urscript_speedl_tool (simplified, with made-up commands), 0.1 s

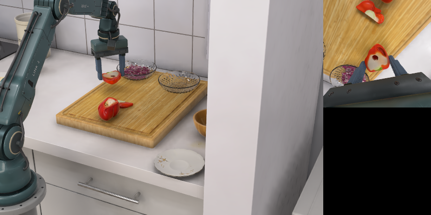R -172 714 1622, 0 100 0, -92 0 -40, 65. Camera 799, 0 46 89, 100 1 0

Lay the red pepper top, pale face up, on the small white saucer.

speedl(in_tool([0.193, -0.026, -0.091, 0.00, 0.00, 0.00]), a=5)
rq_move(110)
